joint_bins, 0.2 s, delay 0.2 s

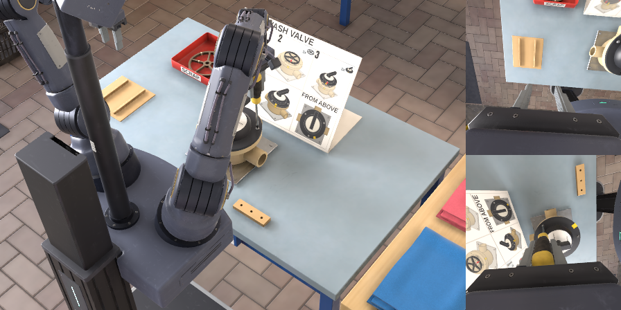R joints -32 35 -7 91 -16 64 132, 457 -41 253, 0 0 -100, -99 14 0, 29. L joints 3 -4 -15 108 -21 70 -12, 325 377 307, 0 0 -100, 0 -100 0, 46. Torso joints 567. Base. Camera -645 -980 1540, 50 47 -73, 65 -76 -5

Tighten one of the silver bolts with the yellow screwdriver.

134 126 138 127 123 132 90 0 128 128 128 128 128 128 128 106 128 128 128 128
